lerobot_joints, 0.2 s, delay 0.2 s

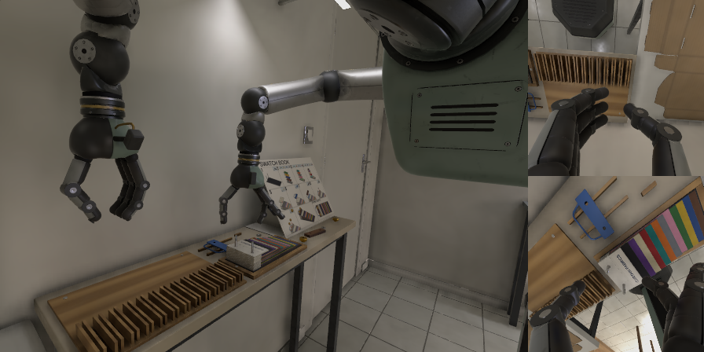R joints 96 14 -108 94 -69 5 -69, 507 -12 948, 0 7 -100, -52 -86 -6, 83, tips 0 -55 146, 23 101 130, 0 46 147, -23 103 129. L joints 124 55 -128 112 -74 14 53, 484 334 1040, -1 0 -100, -1 100 0, 21, tips 0 20 144, 23 -19 147, 0 -19 147, -23 -18 146. Torso joints 798. Base. Camera 28 496 1166, 63 -77 -14, -77 -64 5
{"right_j1.pos": 95.8, "right_j2.pos": 14.2, "right_j3.pos": -107.8, "right_j4.pos": 94.4, "right_j5.pos": -69.3, "right_j6.pos": 5.0, "right_j7.pos": -68.7, "right_grip.pos": 66, "right_thumb_x.pos": 0.0, "right_thumb_y.pos": -55.3, "right_thumb_z.pos": 145.5, "right_index_x.pos": 23.0, "right_index_y.pos": 101.4, "right_index_z.pos": 130.3, "right_middle_x.pos": 0.0, "right_middle_y.pos": 45.9, "right_middle_z.pos": 146.9, "right_ring_x.pos": -23.0, "right_ring_y.pos": 102.6, "right_ring_z.pos": 129.3, "left_j1.pos": 123.6, "left_j2.pos": 55.0, "left_j3.pos": -128.2, "left_j4.pos": 111.7, "left_j5.pos": -74.2, "left_j6.pos": 13.9, "left_j7.pos": 53.0, "left_grip.pos": 17, "left_thumb_x.pos": 0.0, "left_thumb_y.pos": 20.2, "left_thumb_z.pos": 144.4, "left_index_x.pos": 23.0, "left_index_y.pos": -19.2, "left_index_z.pos": 146.6, "left_middle_x.pos": 0.0, "left_middle_y.pos": -19.0, "left_middle_z.pos": 146.6, "left_ring_x.pos": -23.0, "left_ring_y.pos": -18.5, "left_ring_z.pos": 146.2, "t1.pos": 797.9, "forward.pos": 0.0, "left.pos": 0.0, "turn_left.pos": 0.0}

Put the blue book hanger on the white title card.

{"right_j1.pos": 95.6, "right_j2.pos": 13.2, "right_j3.pos": -108.1, "right_j4.pos": 90.9, "right_j5.pos": -69.8, "right_j6.pos": 5.8, "right_j7.pos": -53.5, "right_grip.pos": 43, "right_thumb_x.pos": 0.0, "right_thumb_y.pos": -42.1, "right_thumb_z.pos": 145.6, "right_index_x.pos": 23.0, "right_index_y.pos": 102.9, "right_index_z.pos": 128.9, "right_middle_x.pos": 0.0, "right_middle_y.pos": 27.5, "right_middle_z.pos": 146.9, "right_ring_x.pos": -23.0, "right_ring_y.pos": 102.8, "right_ring_z.pos": 129.2, "left_j1.pos": 123.4, "left_j2.pos": 55.0, "left_j3.pos": -128.3, "left_j4.pos": 111.8, "left_j5.pos": -74.0, "left_j6.pos": 13.7, "left_j7.pos": 53.1, "left_grip.pos": 17, "left_thumb_x.pos": 0.0, "left_thumb_y.pos": 20.3, "left_thumb_z.pos": 144.3, "left_index_x.pos": 23.0, "left_index_y.pos": -19.3, "left_index_z.pos": 146.5, "left_middle_x.pos": 0.0, "left_middle_y.pos": -19.0, "left_middle_z.pos": 146.6, "left_ring_x.pos": -23.0, "left_ring_y.pos": -18.1, "left_ring_z.pos": 146.1, "t1.pos": 800.1, "forward.pos": 0.0, "left.pos": 0.0, "turn_left.pos": 0.0}
